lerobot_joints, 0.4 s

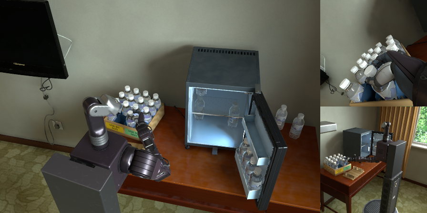R joints 31 2 -46 72 7 -11 100, 579 168 165, 22 96 -15, 97 -22 0, 23, tips 12 19 104, 20 56 106, 5 54 105, -9 36 47, -18 35 43. Torso joints 699. Base. Camera -616 -550 1425, 69 30 -66, 38 -93 -3
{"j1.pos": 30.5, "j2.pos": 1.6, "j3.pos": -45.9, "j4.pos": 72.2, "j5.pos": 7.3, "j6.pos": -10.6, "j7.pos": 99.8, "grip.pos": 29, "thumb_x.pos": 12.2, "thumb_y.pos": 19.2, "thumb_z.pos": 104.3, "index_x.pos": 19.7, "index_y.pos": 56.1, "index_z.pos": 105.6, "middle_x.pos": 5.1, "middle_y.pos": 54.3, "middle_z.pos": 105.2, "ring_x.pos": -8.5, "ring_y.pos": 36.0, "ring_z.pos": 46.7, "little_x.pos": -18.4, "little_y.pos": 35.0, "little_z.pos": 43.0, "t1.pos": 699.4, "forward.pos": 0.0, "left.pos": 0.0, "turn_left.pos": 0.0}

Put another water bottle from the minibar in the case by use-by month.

{"j1.pos": 30.5, "j2.pos": 1.7, "j3.pos": -45.9, "j4.pos": 72.4, "j5.pos": 7.3, "j6.pos": -10.7, "j7.pos": 99.8, "grip.pos": 52, "thumb_x.pos": 13.0, "thumb_y.pos": 9.0, "thumb_z.pos": 104.5, "index_x.pos": 19.7, "index_y.pos": 68.0, "index_z.pos": 105.8, "middle_x.pos": 5.1, "middle_y.pos": 67.2, "middle_z.pos": 105.5, "ring_x.pos": -8.7, "ring_y.pos": 35.3, "ring_z.pos": 47.1, "little_x.pos": -18.3, "little_y.pos": 35.0, "little_z.pos": 44.0, "t1.pos": 699.4, "forward.pos": 0.0, "left.pos": 0.0, "turn_left.pos": 0.0}
